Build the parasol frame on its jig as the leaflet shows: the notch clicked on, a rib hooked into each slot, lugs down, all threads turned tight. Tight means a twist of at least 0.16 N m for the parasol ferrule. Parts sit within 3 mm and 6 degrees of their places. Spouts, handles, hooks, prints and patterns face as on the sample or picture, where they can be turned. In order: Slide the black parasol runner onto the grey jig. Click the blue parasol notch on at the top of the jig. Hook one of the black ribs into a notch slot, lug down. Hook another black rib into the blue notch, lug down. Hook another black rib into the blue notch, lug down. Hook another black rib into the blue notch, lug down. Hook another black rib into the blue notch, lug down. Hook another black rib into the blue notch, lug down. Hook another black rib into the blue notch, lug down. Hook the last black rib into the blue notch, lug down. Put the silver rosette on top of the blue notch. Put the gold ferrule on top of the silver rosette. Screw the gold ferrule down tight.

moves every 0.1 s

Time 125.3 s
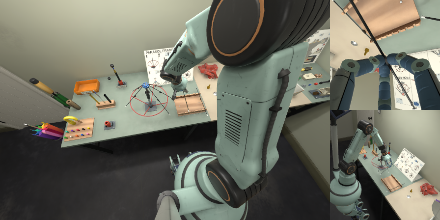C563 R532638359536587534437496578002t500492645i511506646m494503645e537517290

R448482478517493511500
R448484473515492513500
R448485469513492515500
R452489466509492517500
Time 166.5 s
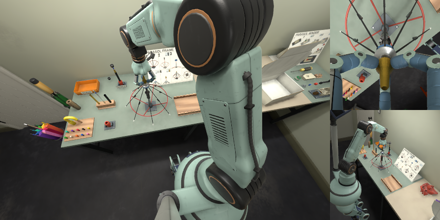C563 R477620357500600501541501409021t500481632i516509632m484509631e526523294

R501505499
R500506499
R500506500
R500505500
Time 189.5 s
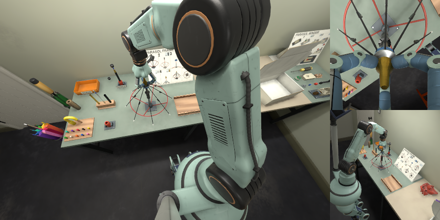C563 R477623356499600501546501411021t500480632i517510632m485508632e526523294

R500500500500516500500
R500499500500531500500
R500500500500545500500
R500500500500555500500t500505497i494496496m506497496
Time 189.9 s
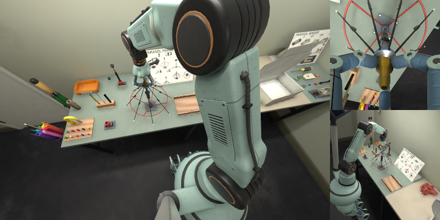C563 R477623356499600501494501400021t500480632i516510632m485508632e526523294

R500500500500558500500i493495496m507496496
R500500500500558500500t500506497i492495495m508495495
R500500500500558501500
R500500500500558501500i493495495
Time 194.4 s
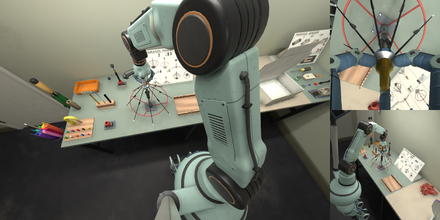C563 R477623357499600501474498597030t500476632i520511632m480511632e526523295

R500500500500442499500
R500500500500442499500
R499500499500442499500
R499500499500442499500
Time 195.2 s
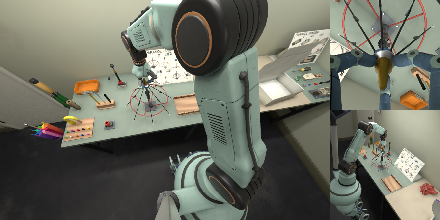C563 R477623356499600501411500455030t500476632i520511632m480511632e525524295

R500500500500442500500
R500500500500442499500
R501500500500442499500
R501500500500442500500
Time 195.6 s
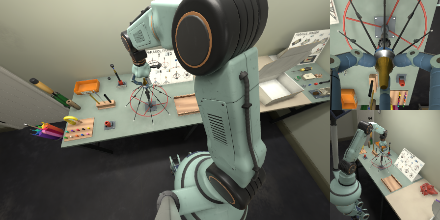C563 R477623356500600501478501402030t500476632i520511632m480511632e525523295

R500500500500443500500t500505500i496498500m504498500
R500500500500450500500
R500500500500460500500t500505500i496498500m504498500
R500500499500477500500t500499500i500501500m504498500
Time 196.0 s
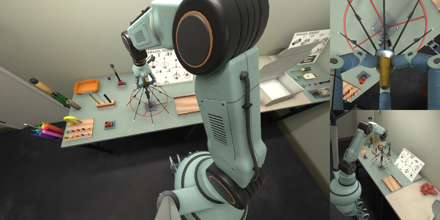C563 R477623356499600501544501410023t500480633i517510633m483510633e526523295

R500500499t500499499i499499499m501499499
Rt500502498i496497497m504498497
Rt500506497i492495496m506496496
Rt500505498i493496497m505497497
hold
R500500500500503500500
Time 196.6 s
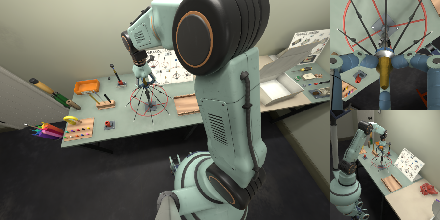C563 R477623356499600501546501411022t500480632i517509632m485509632e526523295

R500500500500516500500
R500500500500531500500
R499500500500545500500
R499500500500554500500
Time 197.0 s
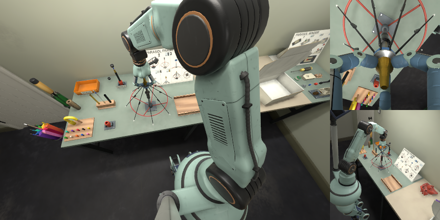C563 R477623356499600501505501400022t500480632i517509632m485509632e525523295

R500500500500557500500
R500500500500558500500t500505497i493496495m505496496
R500500500500558501500t500506497i492496495m506495496
R500500500501559501500
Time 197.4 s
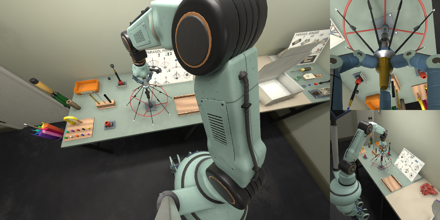C563 R477623356499600501426500432021t500480632i517508632m486509632e526524295

R500499499500559500500i491497495
R500499499500555500500m505493496
R500500500500541500500i491500496m504491495
R500500500500528500500
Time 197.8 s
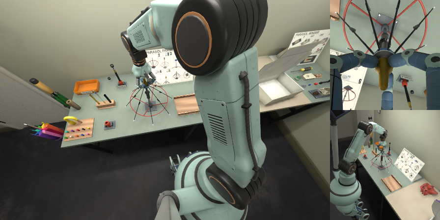C563 R477623356500600501400500504021t500480632i517505631m487513632e525524295

R500500500500487500500t500507496i491502496m503487495
hold
hold
hold
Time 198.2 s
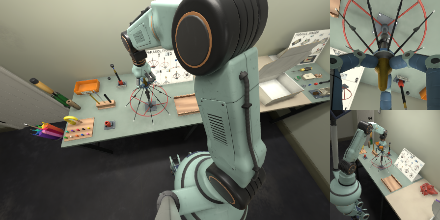C563 R477623356500600501400500492021t500480632i515508631m485511632e525523295

hold
R500500501500501500500t500511493i488496492m511485489
R500500501500503500500t500517489i481492486m518482482
R500500501500506500500t500518487i480492484m519481480
R500500501500508500500i480492485
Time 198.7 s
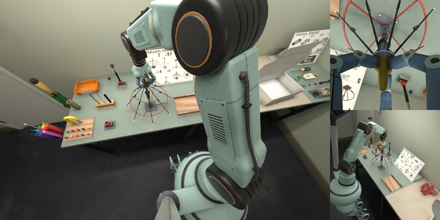C563 R477623357500600501400500498020t500480632i515507631m485511632e525523295

R500500501500510500500m518480480
R500500501500511500500
R500500500500509500500
R501500500500507500500
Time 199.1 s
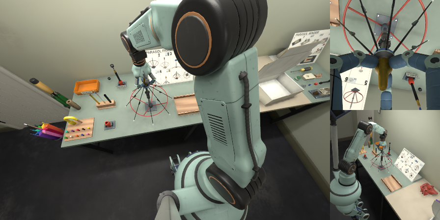C563 R477623357500600502401500511020t500480632i515506631m486511632e525524295

R501500500500506500500
R501500500500505500500t500518487i479494485m517478479
R501500500499505500500
R501500500499506500500
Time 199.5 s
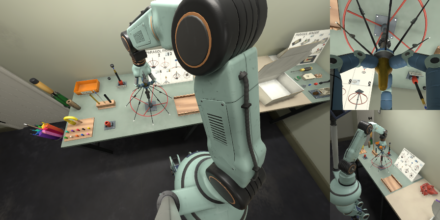C563 R477623357500600501402500518020t500480632i516506631m486511632e525524295

R501500500500506500500i479495486m517477479
R501500500500505500500
R500500500500498500500
hold
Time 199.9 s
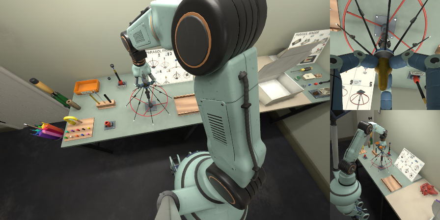C563 R477623357500600501402500518020t500480632i515507631m486511632e525524295

Rt500519486i479496486m517476478
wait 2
R501500500500502500500i479497487m517476478
R501500500500504500500
hold
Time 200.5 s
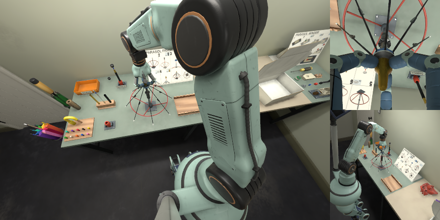C563 R477623357500600501402499520020t500480632i515507631m486511632e525523295

Rm516475477
hold
Ri480498488m516474477
Rt500515490i486495492m515480483
Rt500505497i494499498m506493496
Rt500499500i501500500m499500500
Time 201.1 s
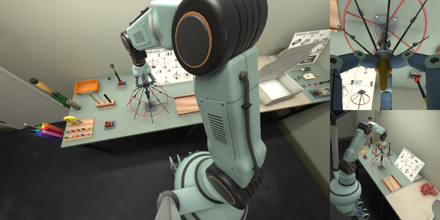C563 R477623357500600501402499521021t500480632i516507632m486512632e525523295

Rt500497500i502502500m497501500
R500500500
hold
hold
hold
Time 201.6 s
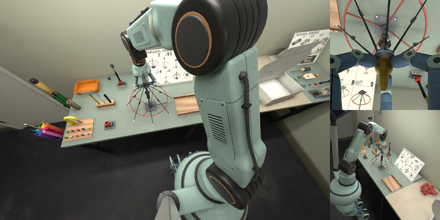C563 R477623357500600501402500522026t500477632i517508631m483512632e525524295

R500484500t500490501i511507502m489505502
R500468500t500495500i506504501m494502500
R501459499501500501500t500491503i515510509m485507508
R503459496503500502500t500489511i515510514m485508513
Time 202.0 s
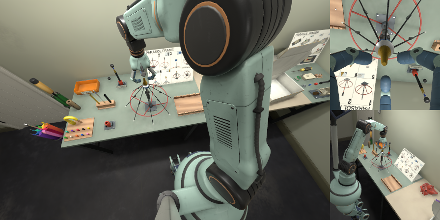C563 R477609356499600503402498522049t500469635i529516638m472517637e528520291

R509463487509500507500t500486513m486507512
R515470478515500511500
R517479475517500512500
R515488479515500510500
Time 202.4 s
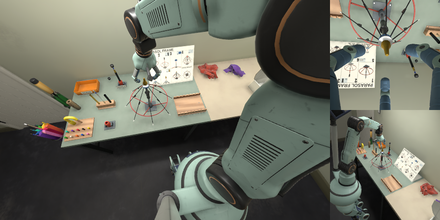C562 R482598348483596524404478519073t500457647i539522647m461523647e542508274

R508495489509500506500
Rt500498500
hold
Rt500499500
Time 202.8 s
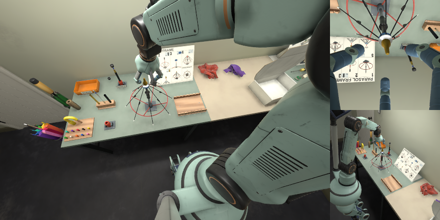C563 R484597346480594529405474518074t500455647i539522647m461523647e547505267

hold
hold
R500500500
hold
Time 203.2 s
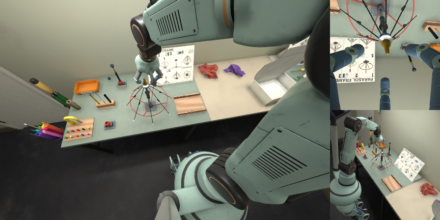C563 R484597346480594529405474518074t500455647i539522647m461523647e547505267

hold
hold
hold
hold
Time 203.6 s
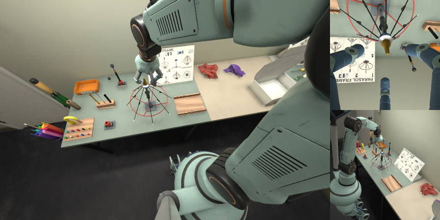C563 R484597346480594529405474518074t500455647i539522647m461523647e547505267

done
